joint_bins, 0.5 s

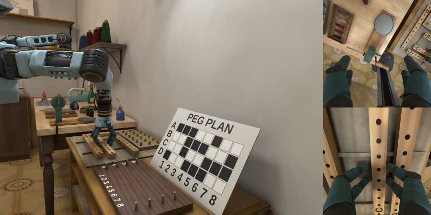R joints 99 68 -126 114 -99 63 74, 400 -305 37, 0 0 -100, -89 45 0, 36, tips 19 -26 131, 19 26 131, -19 27 131, -19 -27 131. L joints 117 30 -97 88 -67 98 -32, 479 111 340, 0 0 -100, 0 -100 0, 112, tips 19 66 131, 19 -66 131, -19 -66 131, -19 66 131. Torso joints 659. Base. Camera -326 -1101 383, 83 54 -15, 55 -84 4

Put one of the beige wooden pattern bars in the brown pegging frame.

128 128 128 128 128 128 128 54 128 135 128 128 123 127 128 123 127 128 135 128 128 128 128 128 128 128 128 255 128 128 128 128 128 128 128 128 128 128 128 128 128 128 128 128
